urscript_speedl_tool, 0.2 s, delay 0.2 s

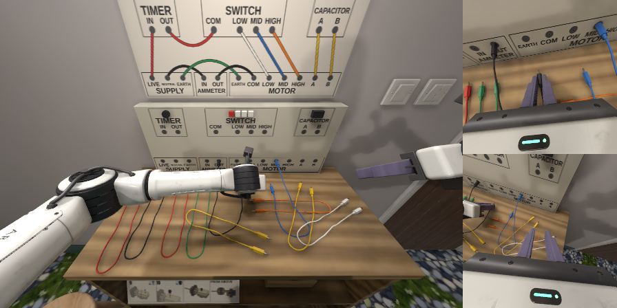R 343 258 288, -11 76 64, 98 0 18, 27. L 38 447 424, 2 76 65, 100 0 -3, 12. Base. Head 1 35. Camera 1324, 0 57 82, 100 0 0

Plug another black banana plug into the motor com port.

speedl(in_tool([0.000, 0.000, 0.000, 0.00, 0.00, 0.00]), a=5) # right
rq_move(201) # right
speedl(in_tool([0.056, 0.006, -0.087, 0.00, 0.00, 0.00]), a=5) # left
rq_move(255) # left
set_base([0.000, 0.000, 0.00])
set_head([0.00, 0.00])
